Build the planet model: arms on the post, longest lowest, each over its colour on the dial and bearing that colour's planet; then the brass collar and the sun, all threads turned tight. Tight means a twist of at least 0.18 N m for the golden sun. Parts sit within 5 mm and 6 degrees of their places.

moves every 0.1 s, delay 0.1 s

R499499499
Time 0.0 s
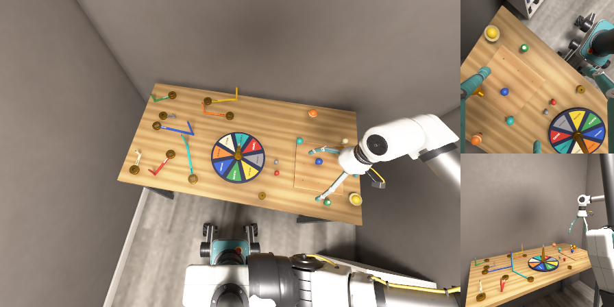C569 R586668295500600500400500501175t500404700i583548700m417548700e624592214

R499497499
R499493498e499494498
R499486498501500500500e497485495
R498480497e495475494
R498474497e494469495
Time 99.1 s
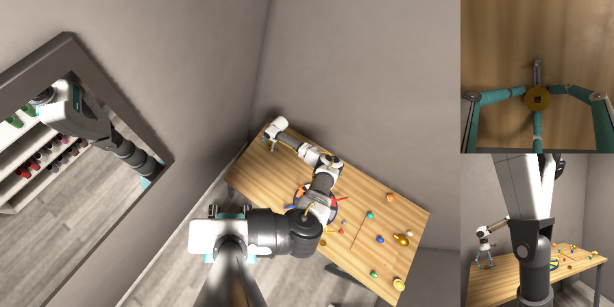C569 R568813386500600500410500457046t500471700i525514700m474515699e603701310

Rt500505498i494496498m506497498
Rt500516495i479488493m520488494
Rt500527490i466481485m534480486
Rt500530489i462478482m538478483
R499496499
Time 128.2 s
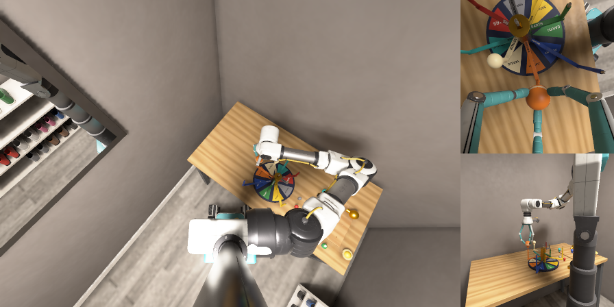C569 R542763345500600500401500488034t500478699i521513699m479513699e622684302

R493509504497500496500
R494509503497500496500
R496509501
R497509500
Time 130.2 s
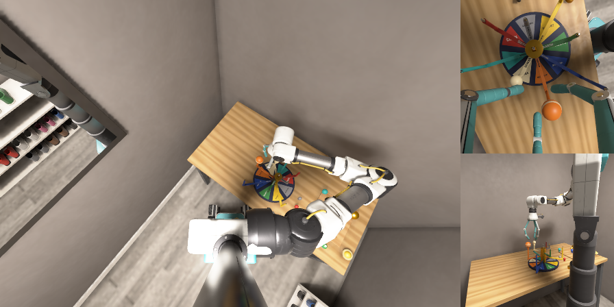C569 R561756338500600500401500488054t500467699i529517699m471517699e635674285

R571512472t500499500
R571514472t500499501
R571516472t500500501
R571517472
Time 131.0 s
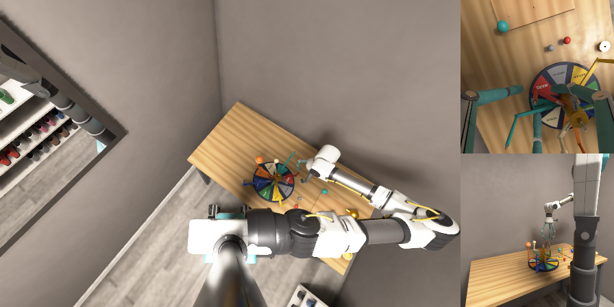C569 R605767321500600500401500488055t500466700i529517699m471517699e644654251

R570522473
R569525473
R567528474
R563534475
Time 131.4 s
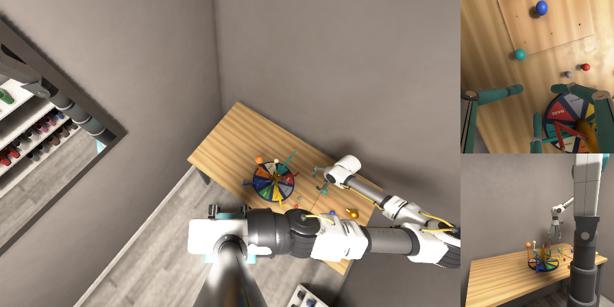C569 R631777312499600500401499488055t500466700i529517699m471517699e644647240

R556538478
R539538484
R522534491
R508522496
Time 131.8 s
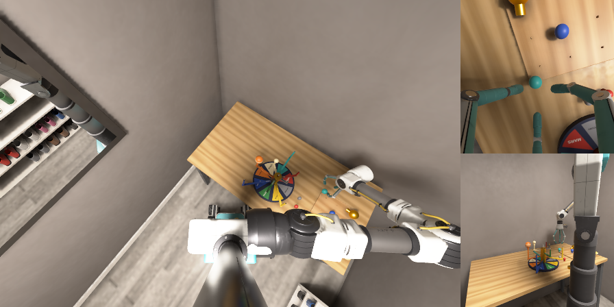C569 R646789306499600500401499488055t500466700i529517699m471517699e644649243

R501511498
hold
R498500499
hold
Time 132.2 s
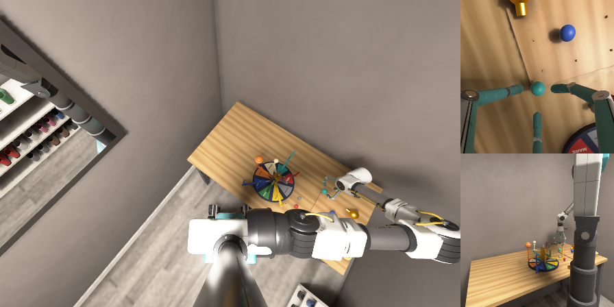C569 R647793306500600500401500488055t500466700i529517699m471517699e644650244

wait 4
R498498500
hold
hold
R498512499t500505500i496498500m504498500
R498526498
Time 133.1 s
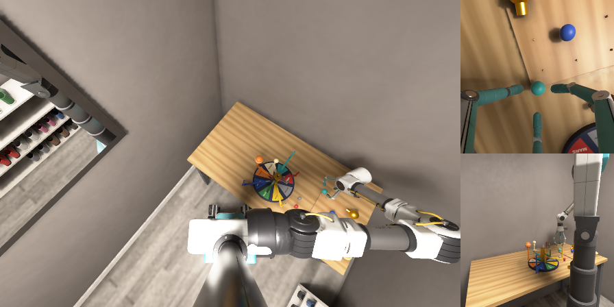C569 R647793306500600500401500488055t500466700i529517699m471517699e644650244

R498534498t500504500m504498500
R499533498t500505499i495497499m505497499
R499521499t500501500i499499500m501499500
Rt500502500i499499501m501499501
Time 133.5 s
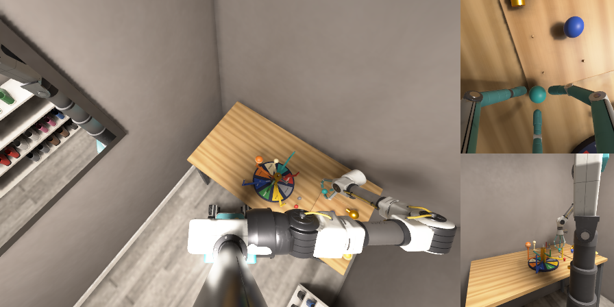C569 R646803306500600500401500488041t500473699i523514699m477514699e644656249

R498503499t500504500i497498501m503498501
R498500499t500505500
Rt500505500i495497500m505497500
Rt500504500i495497500m505497500
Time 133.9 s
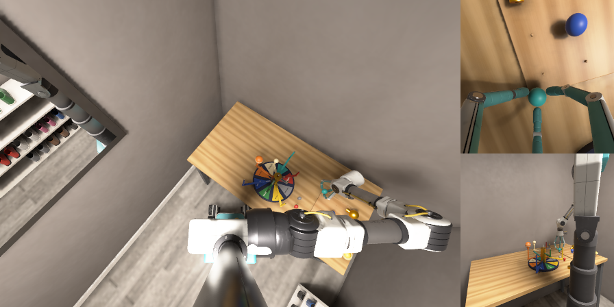C569 R646805306500600500401500488034t500477699i521512700m480512700e644658250

Rt500505500i495498500
Rt500505500i495497500m505497500
Rt500503499i495497498m506497498
Rt500509496i486491494m514492494
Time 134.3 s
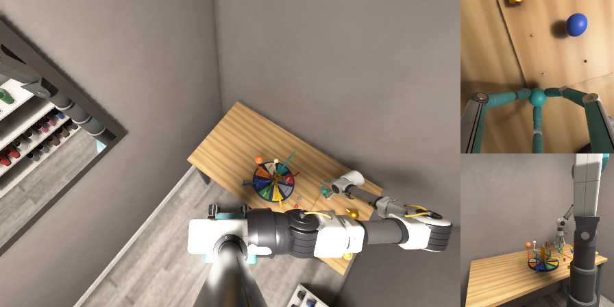C569 R646805306500600500401500488026t500481700i517510700m483510700e644658250

Rt500516494i478487491m522487491
R499497499t500517494i477487491m522487491
R498487500i478488491
R495475503
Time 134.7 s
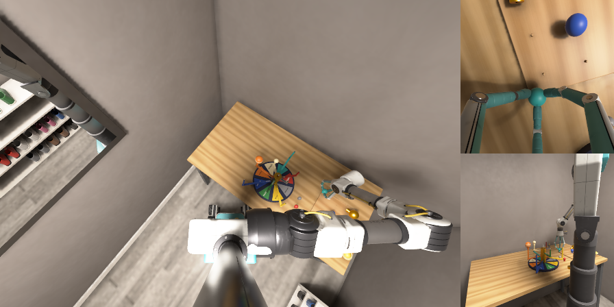C569 R646804306500600500401500488023t500482698i516509699m485509699e644657250

R485461514
R473451526
R462446538
R456446545
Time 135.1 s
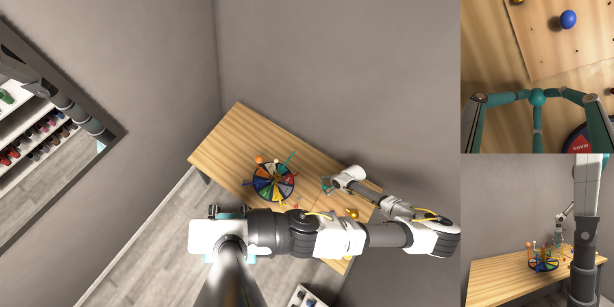C569 R640790313500600500401500488023t500482698i516509699m485509699e644652247

R452449549
R450451551
R450453552
R449454552
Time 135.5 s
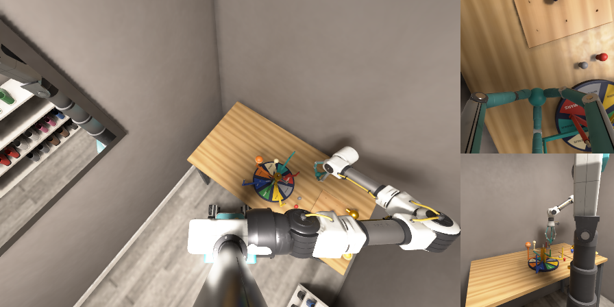C569 R624774330500600500401500488023t500482698i516509699m485509699e644655252

R449455553
R448456553e493517545
R448460554
R449466553
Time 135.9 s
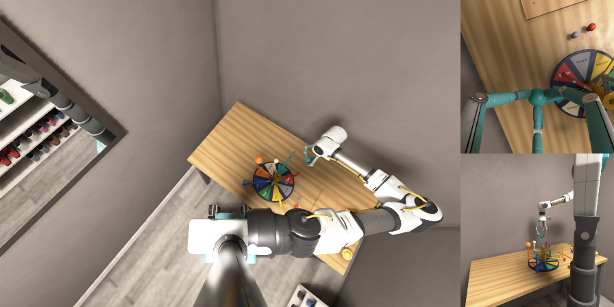C569 R608760348500600500401500488023t500482698i516509699m485509699e642662266

R458482543
R469497530
R483504515
R492504506
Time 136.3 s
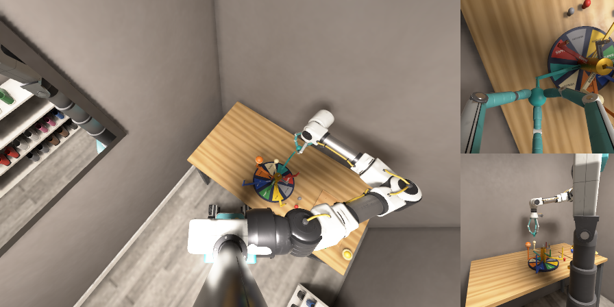C569 R597756359500600500401500488023t500482698i516509699m485509699e639666278

Ri479486491
hold
hold
hold
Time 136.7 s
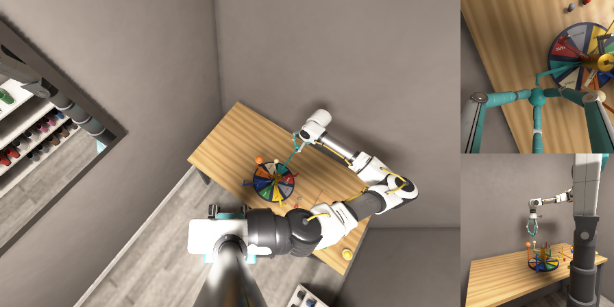C569 R596758360500600500401500488023t500482698i516509699m485509699e638667280

R500505497
R500511495
R500515495
R500514497
R499510499
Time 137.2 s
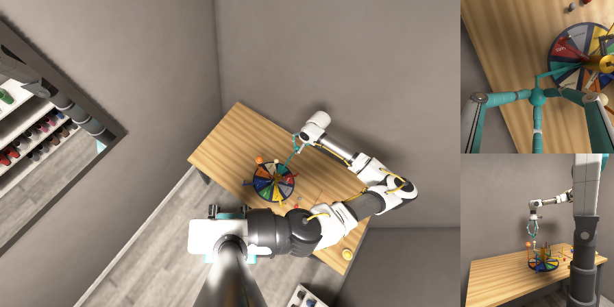C569 R596761359500600500401500488023t500482698i516509699m485509699e638669280

R499508499
R499506499
R499505499
R501506502498500501500
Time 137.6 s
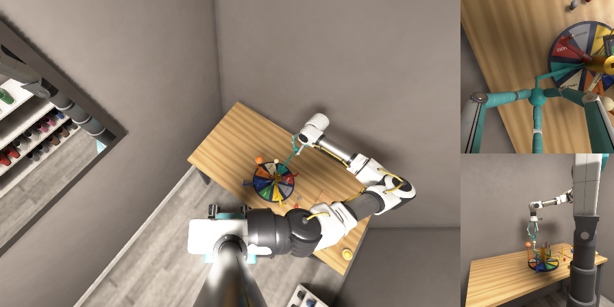C569 R596764359500600500401500488023t500482698i516509699m485509699e637669280

R503508505497500503500
R504511507496500503500
R504511506497500503500i478487491m521486491
R502511503
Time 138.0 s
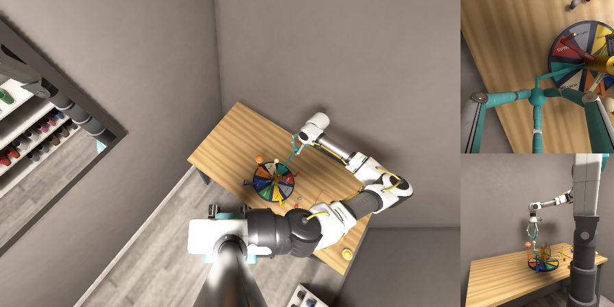C569 R598767361497600497401497488023t500482698i516509699m485509699e636671283

R501510501
R500508500
hold
hold
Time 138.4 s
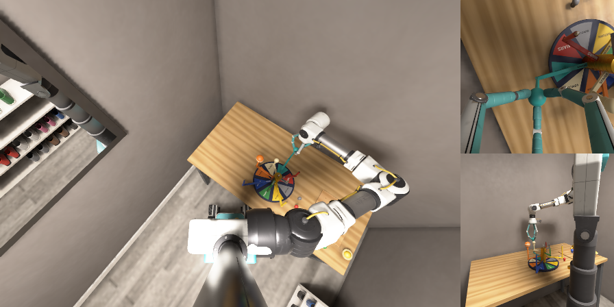C569 R598770362496600496401496488023t500482698i516509699m484509699e636672283

hold
R497498495501500498500
R495494493503500498500
R494491491504500497500
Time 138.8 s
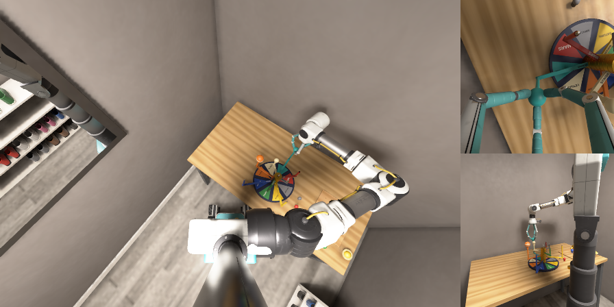C569 R598770362496600496401496488023t500482698i516509699m484509699e636672283

R493490490503500497500t500512497i484490494m516490494
R494491493502500498500t500504499i494497498m506497498
R496493495t500499500i501500500m499500500
R498494498t500499500i501501500m499501500
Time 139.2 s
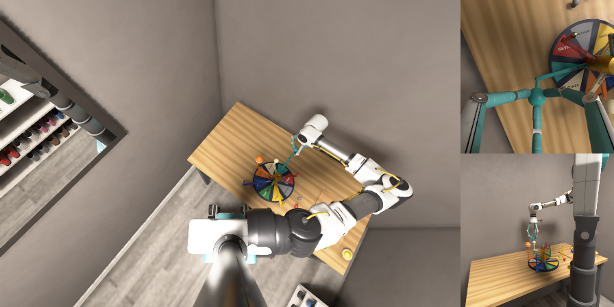C569 R596767360500600500401500488025t500481699i516509699m484509699e637671280

R498492499t500499500i502501500m499501500
R493483500t500498500i502501500m498501500
R484475501t500495500i505503500m495503500
R464477504498500502500t500494500i506504500m494504500e494497517
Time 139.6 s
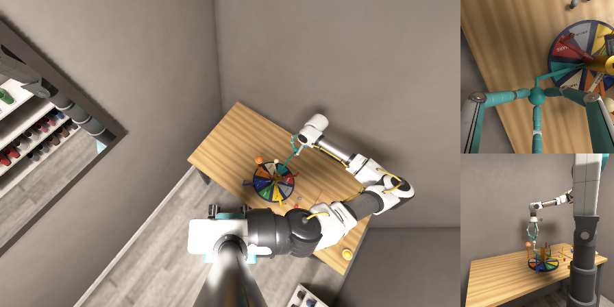C569 R595764360500600500401500488030t500478699i519510699m481510699e637670280

R446486506496500503500
R445499506496500503500t500497500
R455508505497500502500
R474509502
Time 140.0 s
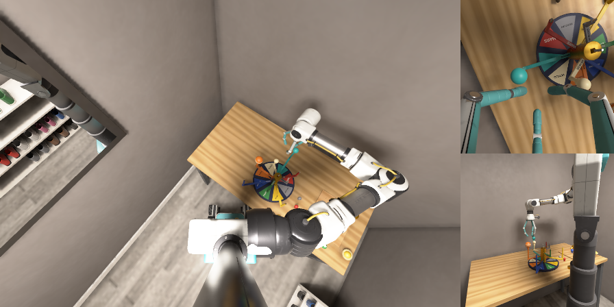C569 R582760361497600497401497488042t500473699i524514699m476514699e634671288

R488505499
hold
hold
hold
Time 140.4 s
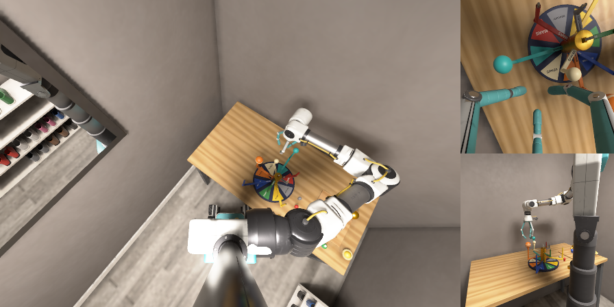C569 R576762362496600496401496488043t500472699i524514699m476514699e632673291

hold
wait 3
B497498499
B489495494
B477490488
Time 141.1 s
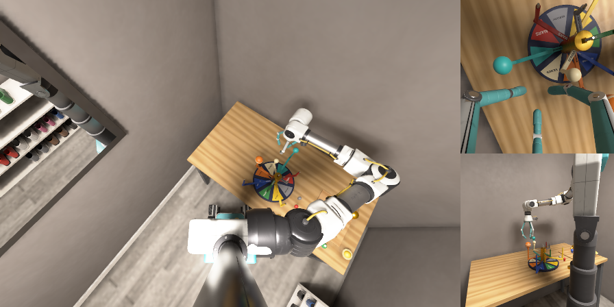C569 R576762361496600495401496488043t500472699i524514699m476514699e632673291

R502498496500500500500 B466486483
B456482478
B448479474
B444478472
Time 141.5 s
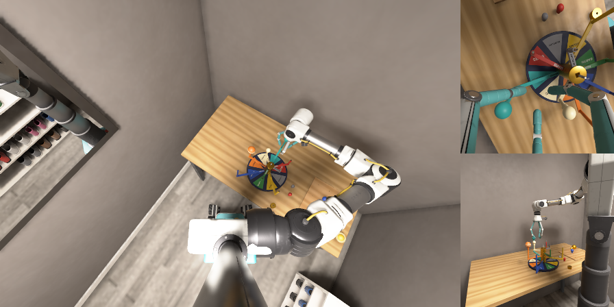C569 R578762361496600495401496488043t500472699i524514699m476514699e632673294

B442478471
B442478470
B446479472
B453482476
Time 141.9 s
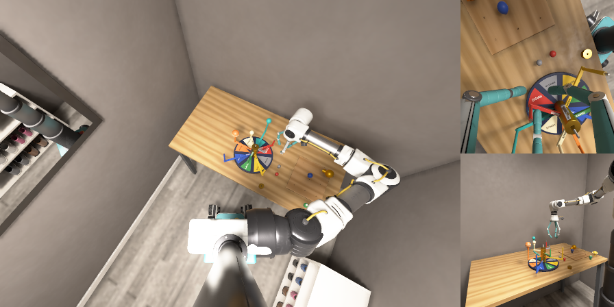C569 R576762362496600495401496488043t500472699i524514699m476514699e629673296

B461485480
B471489485
B483493491
hold
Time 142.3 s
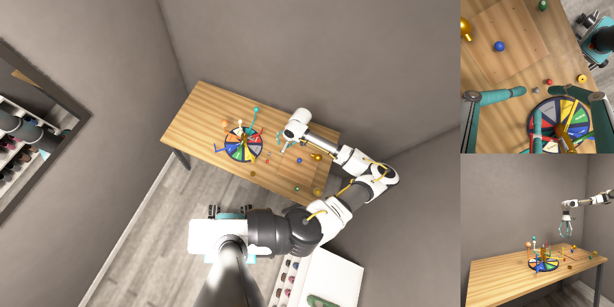C569 R574762363496600495401496488043t500472699i524514699m476514699e629673295

hold
hold
hold
hold
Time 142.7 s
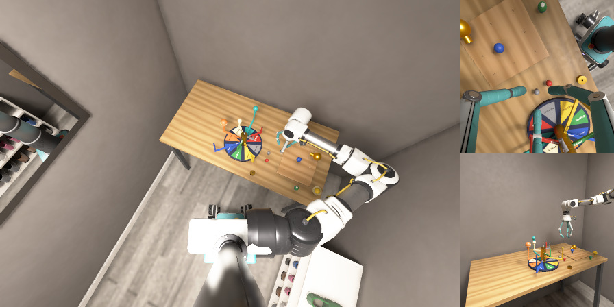C569 R575762362497600495401496488043t500472699i524514699m476514699e631673292

hold
hold
hold
hold
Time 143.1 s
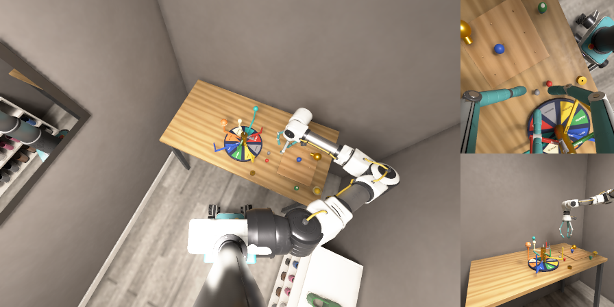C569 R576762362496600495401496488043t500472699i524514699m476514699e632673292

hold
R490494493
R479491486
R462494476501500499500
R449501468502500498500
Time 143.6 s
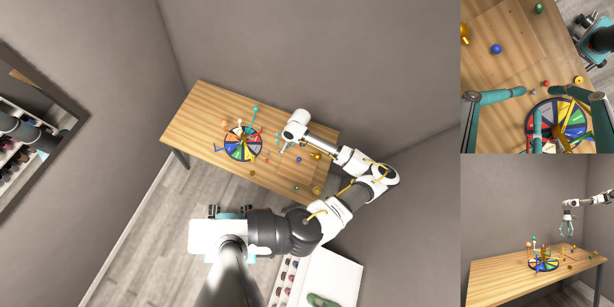C569 R572761359496600495401496488043t500472699i524514699m476514699e631673291

R440509463502500498500
R438515461503500498500
R440524462
R444535464502500499500
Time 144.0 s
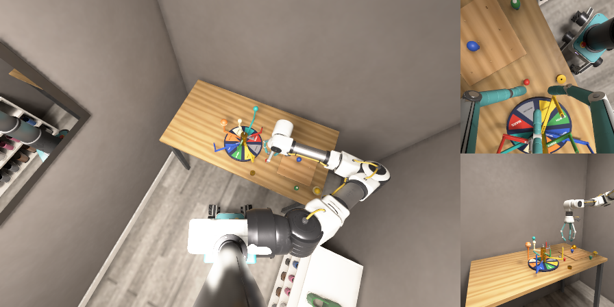C569 R554764348499600498401499488043t500472699i524514699m476514699e628678295

R454548470e479534510
R464558477501500500500e479534506
R476565485501500500500
R485566490
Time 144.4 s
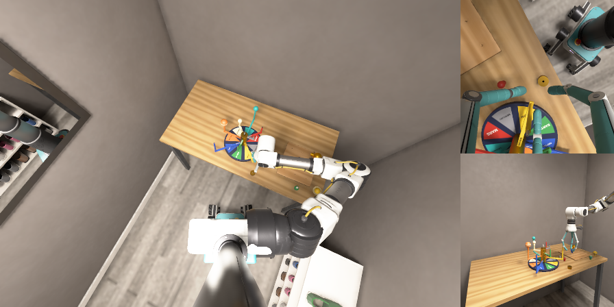C569 R540780339500600499401500489043t500472699i524514699m476514699e621690300

R492556494
R497543496
R499525498
hold
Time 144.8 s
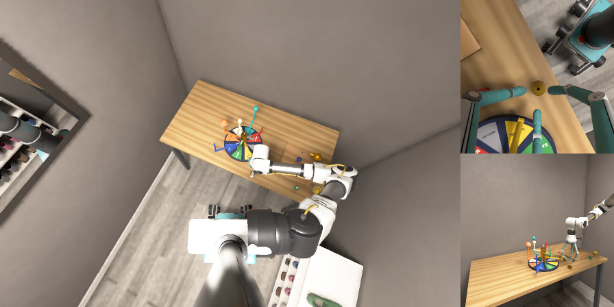C569 R537799337500600499401500489043t500472699i524514699m476514699e616699299

hold
R499500499
hold
hold
R498513499
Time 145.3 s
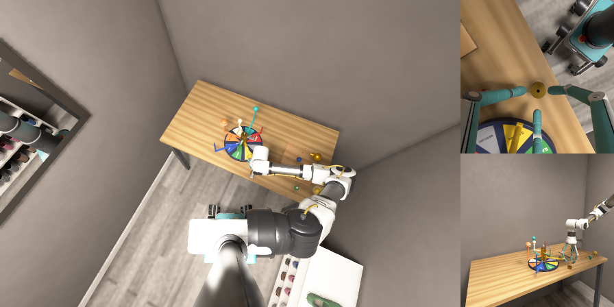C569 R537801337500600500401500488043t500472699i524514699m476514699e615701298

R497526499
R497534499
R498532499
R499522500
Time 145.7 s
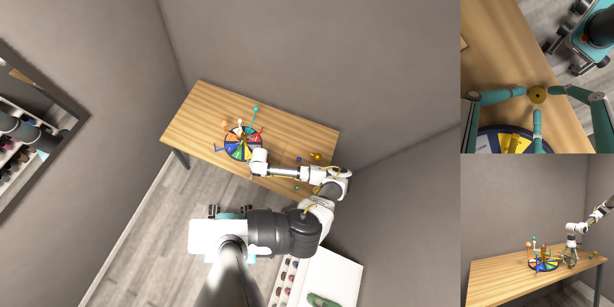C569 R537810337500600500401500488043t500472699i524514699m476514699e612705298

hold
R499503499
Rt500501500i498499500m502499500
Rt500504500i496498500m504498500
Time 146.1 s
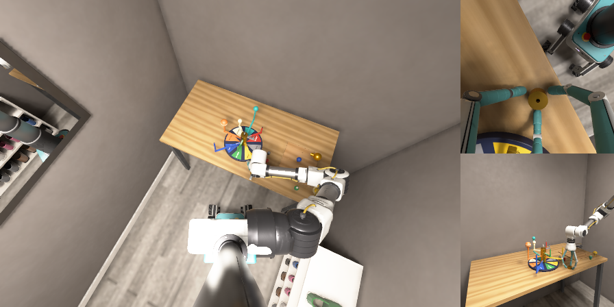C569 R537813337500600500401500488043t500472699i524514699m476514699e612706298

Ri496498500m504498500
Rt500503500i496498500m504498500
Rt500503500i496498500m504497500
Rt500503501i496498500m504497500
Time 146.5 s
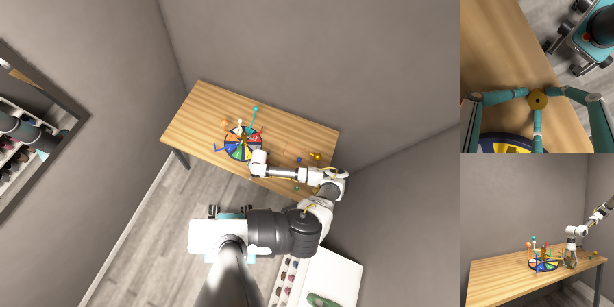C569 R537813337500600500401500488032t500477699i519511699m481511700e612706297

Rt500503501i500499500m499500500
Rt500504500i501500500m499501500
Rt500504498i494497498m507497498
Rt500508497i487493496m514492496
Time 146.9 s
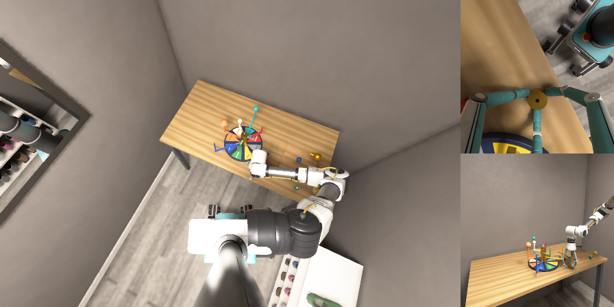C569 R537813337500600500401500488030t500480699i519511699m481511700e612706297

R499497500t500508497i486492495m515491495
R499489500t500510497i485492495m516491495
R500479499
R505463497
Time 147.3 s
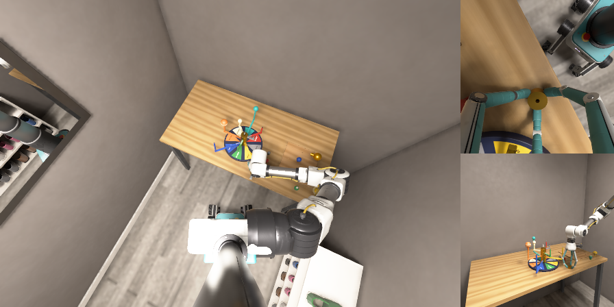C569 R537811337500600500401500488027t500481698i518509699m482510700e612705297

R513454494i485493495e524473495
R530463487t500511497i483492495m517489494
R546483480t500513496i481491493m520488492
R554508476t500514495i479490492m522487491
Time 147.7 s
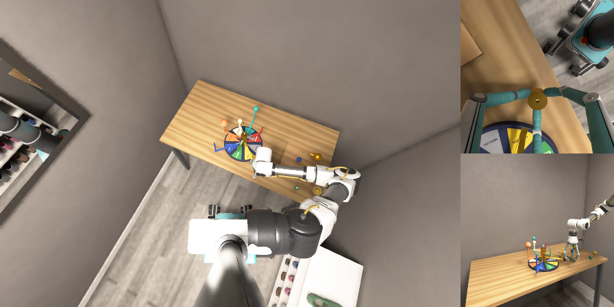C569 R543799335500600500401500488027t500481698i517509699m482510700e619699296

R553524477
R538530483t500514496
R523529490
R509522495
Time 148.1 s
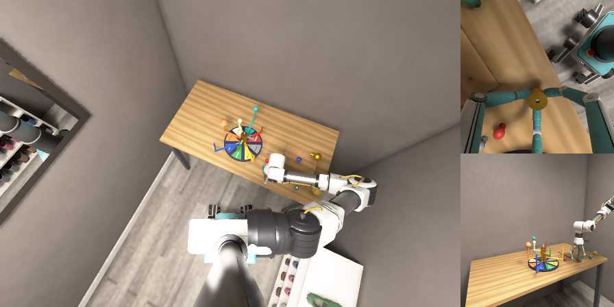C569 R558807329500600500401500489026t500481698i517509699m482510699e627694285

R503515497
R500509498
R499506499
R499503499
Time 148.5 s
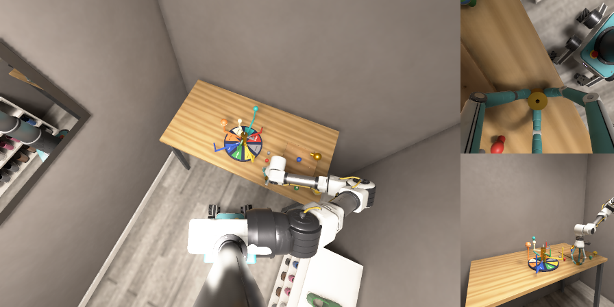C569 R560813328500600500401500488026t500481698i517509699m482510699e627696284

R499501499
hold
hold
R499498499t500510497i485493495m517490494
R499496499t500503499i495497498m506497498
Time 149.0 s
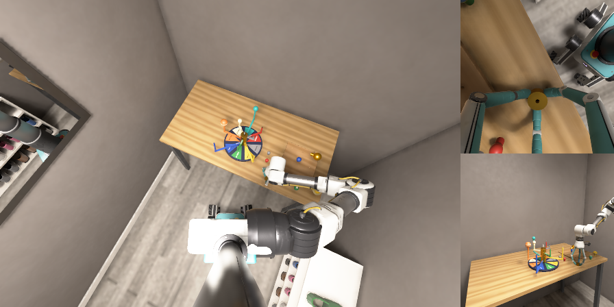C569 R560813328500600500401500488026t500481698i517509699m482510699e627696284

R499495500t500499500i501500500m499500500
R500492500t500499500i501501500m499501500
R501482499t500498500i501501500m499501500
R506470497t500498500i501501500m499501500
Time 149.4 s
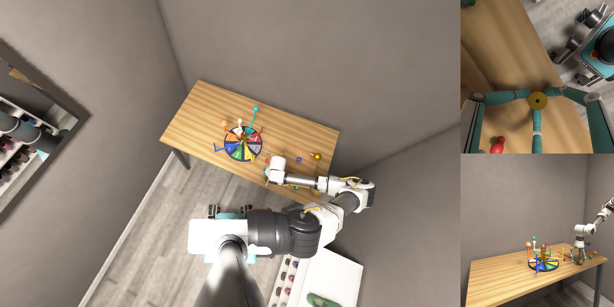C569 R560812328500600500401500488030t500479698i519510699m480511700e627695284

R525464491t500495500i505503500m496502500
R546463486t500496501
R562467482t500496501m497502500
R570472479i501501500
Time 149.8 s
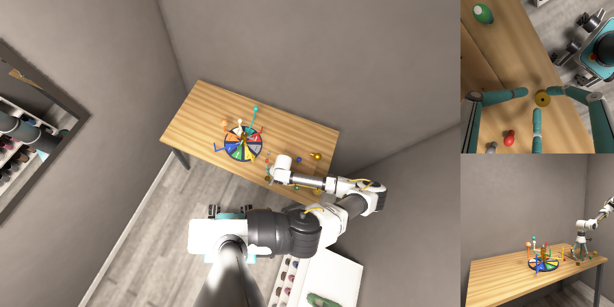C569 R567802326500600500401500488039t500475699i523512699m477513700e633687278

R573476478
R574478478t500499500
R574478478
R575479478
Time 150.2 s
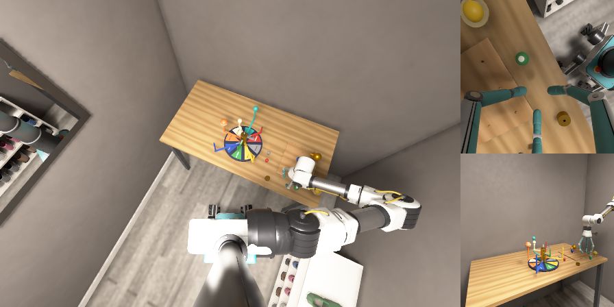C569 R594793319500600500401500488042t500472699i524513699m476514700e643666259

R576481478
R576484478
R575491478
R570499479e500479478
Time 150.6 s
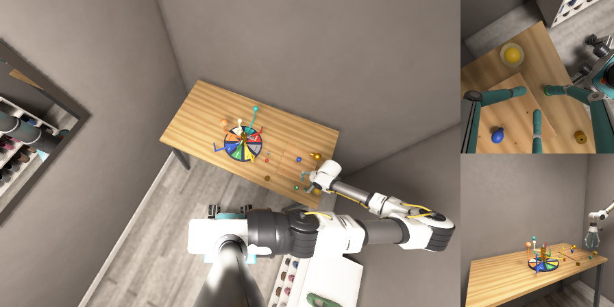C569 R619788312499600500401499488043t500472699i524513699m476514700e644652247

R552511484e500494491
R531519491e500506502
R513517496
hold
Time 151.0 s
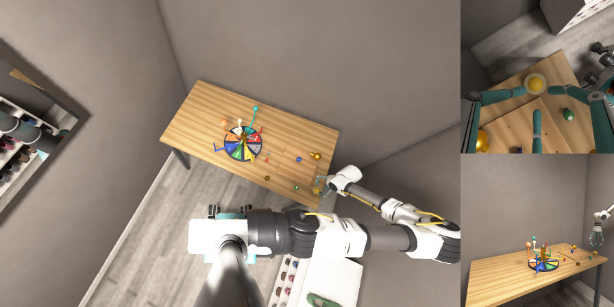C569 R635790308499600500401499489043t500472699i524513699m476514700e644650244

hold
hold
hold
hold
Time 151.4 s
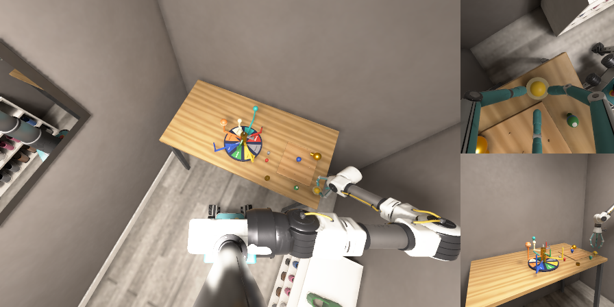C569 R636793307500600500401500489043t500472699i524513699m476514700e644652245

hold
R498499499
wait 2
R497512500
R497526501
R497534501
